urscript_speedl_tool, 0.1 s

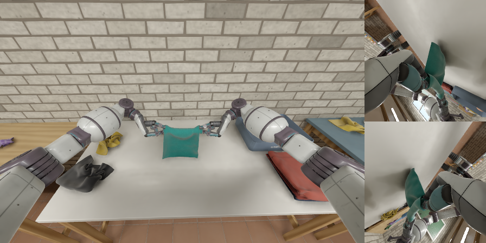R 117 511 576, -99 11 6, 1 58 -81, 0, tips 17 48 154, 25 67 156, 9 55 81. L -111 508 575, 99 10 6, 1 -58 81, 0, tips 17 -47 153, 25 -66 153, 9 -56 81. Base. Head 0 38. Camera 1501, 0 62 79, 100 0 0

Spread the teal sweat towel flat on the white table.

speedl(in_tool([0.082, 0.118, 0.014, -0.11, 0.22, 0.17]), a=5) # right
rq_move(255) # right
set_thumb([0.000, 0.000, 0.000]) # right
set_index([0.000, 0.000, 0.000]) # right
set_middle([0.000, 0.000, 0.000]) # right
speedl(in_tool([0.089, -0.117, 0.019, 0.10, 0.22, -0.17]), a=5) # left
rq_move(255) # left
set_thumb([0.000, 0.000, 0.000]) # left
set_index([0.000, 0.000, 0.000]) # left
set_middle([0.000, 0.000, 0.000]) # left
set_base([0.000, 0.000, 0.00])
set_head([0.00, 0.00])
